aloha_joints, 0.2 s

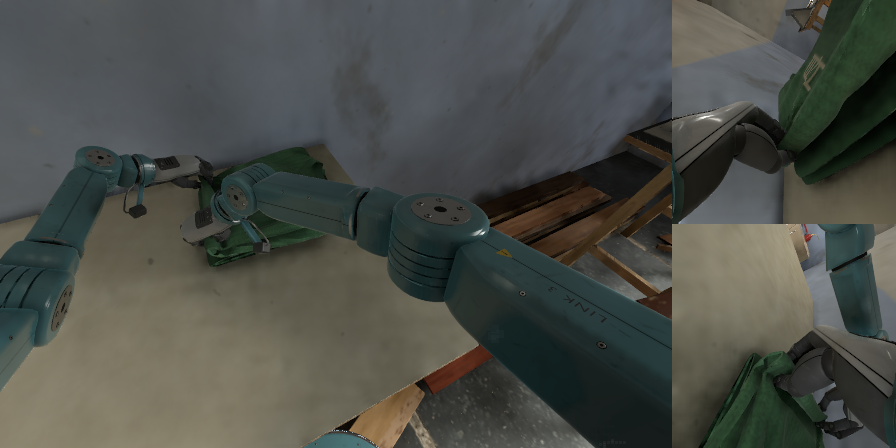R joints 83 -21 -91 42 91 -37 -55, 517 259 61, 38 16 -91, -24 97 7, 4, tips 12 40 123, 18 58 125, 4 60 126. L joints 60 30 -17 44 82 -57 -86, 706 344 62, 47 -7 -88, -51 80 -33, 3, tips 15 -39 123, 22 -56 126, 4 -57 126. Torso joints 262. Base. Head 0 49. Camera 164 -1 514, 66 0 -75, 0 -100 0
[1.048, 0.523, -0.299, 0.772, 1.438, -0.995, -1.503, 0.03, 0.015, -0.039, 0.123, 0.022, -0.056, 0.126, 0.004, -0.057, 0.126, 1.447, -0.369, -1.587, 0.738, 1.590, -0.650, -0.960, 0.04, 0.012, 0.040, 0.123, 0.018, 0.058, 0.125, 0.004, 0.060, 0.126, 0.262, 0.000, 0.000, 0.000, -0.001, 0.849]

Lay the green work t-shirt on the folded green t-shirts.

[1.054, 0.525, -0.309, 0.768, 1.424, -0.997, -1.498, 0.00, 0.016, -0.045, 0.121, 0.021, -0.052, 0.123, 0.004, -0.055, 0.124, 1.441, -0.371, -1.575, 0.729, 1.600, -0.652, -0.975, 0.00, 0.018, 0.060, 0.115, 0.020, 0.044, 0.120, 0.004, 0.051, 0.122, 0.262, 0.000, 0.000, 0.000, -0.002, 0.849]
